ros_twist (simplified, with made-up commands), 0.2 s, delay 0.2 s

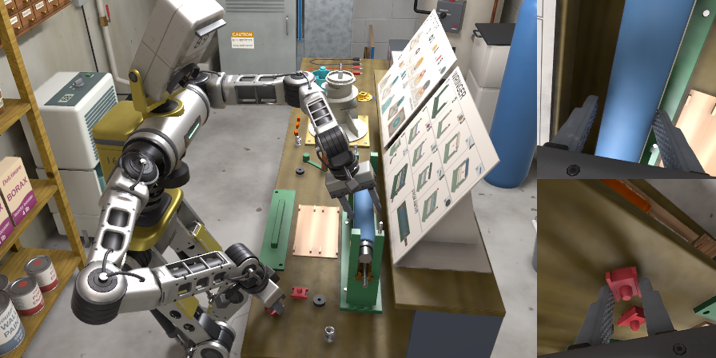R 361 -248 25, 25 32 -91, -78 62 0, 28. L 547 -32 164, 40 4 -92, -91 -7 -40, 59. Base. Camera 551 -1046 949, -19 80 -57, 98 21 -3

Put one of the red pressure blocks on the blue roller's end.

right_twist: {linear: {x: 0.005, y: 0.010, z: 0.071}, angular: {x: 0.00, y: 0.00, z: -0.09}}
right_gripper: {position: 0.025}
left_twist: {linear: {x: -0.045, y: 0.002, z: 0.092}, angular: {x: 0.00, y: 0.00, z: 0.00}}
left_gripper: {position: 0.059}
cmd_vel: {linear: {x: 0.000, y: 0.000}, angular: {z: 0.00}}
